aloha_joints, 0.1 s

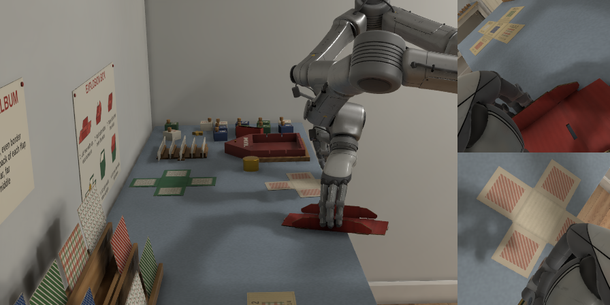R joints 102 69 -111 108 -72 60 -42, 528 -183 91, -2 66 -75, 1 -75 -66, 0, tips 22 47 87, 19 51 134, 7 47 80, -11 43 72. L joints 103 21 -104 89 -90 94 -24, 533 17 29, -1 0 -100, -32 -95 0, 104, tips 9 8 134, 25 -112 135, 7 -115 134, -11 -110 131. Torso joints 622. Base. Camera 737 1537 591, 2 -97 -26, -100 -2 -3
[1.792, 0.371, -1.817, 1.555, -1.573, 1.636, -0.413, 1.00, 0.009, 0.008, 0.134, 0.025, -0.112, 0.135, 0.007, -0.115, 0.134, -0.011, -0.110, 0.131, 1.779, 1.200, -1.941, 1.890, -1.265, 1.045, -0.728, 0.00, 0.022, 0.047, 0.087, 0.019, 0.051, 0.134, 0.007, 0.047, 0.080, -0.011, 0.043, 0.072, 0.622, 0.000, 0.000, 0.000]

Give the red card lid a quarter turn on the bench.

[1.822, 0.399, -1.829, 1.672, -1.704, 1.554, -0.552, 0.86, 0.007, 0.004, 0.135, 0.025, -0.108, 0.137, 0.007, -0.112, 0.136, -0.011, -0.109, 0.131, 1.779, 1.199, -1.941, 1.890, -1.265, 1.045, -0.728, 0.00, 0.023, 0.048, 0.087, 0.019, 0.051, 0.135, 0.007, 0.047, 0.080, -0.011, 0.043, 0.072, 0.622, 0.000, 0.000, 0.000]
